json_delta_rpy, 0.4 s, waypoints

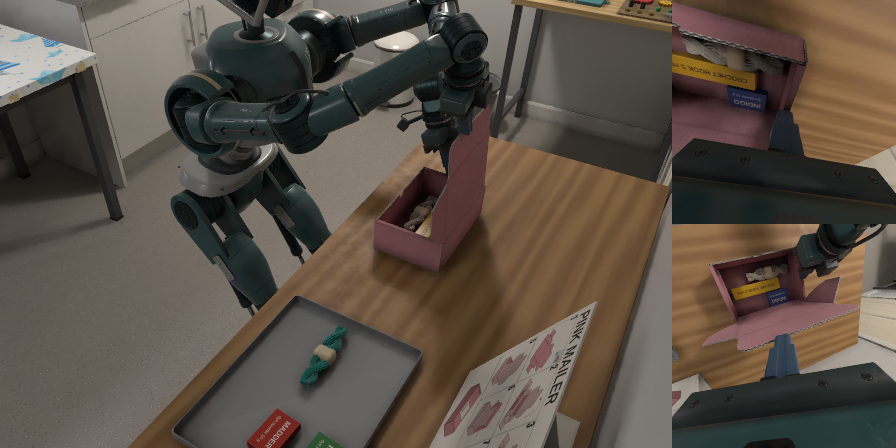R 552 -50 1111, 1 35 -94, 0 94 35, 0. L 480 112 894, 35 -1 -94, 0 100 -1, 0. Base. Camera 872 -1025 1682, -41 66 -63, 85 53 0

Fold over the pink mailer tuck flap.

{"right": {"position": {"x": -36.5, "y": 0.4, "z": -33.3}, "rotation": {"roll": -0.4, "pitch": -7.3, "yaw": -3.1}}, "left": {"position": {"x": 0.9, "y": 1.3, "z": -10.8}, "rotation": {"roll": 0.1, "pitch": 0.8, "yaw": 0.0}}}
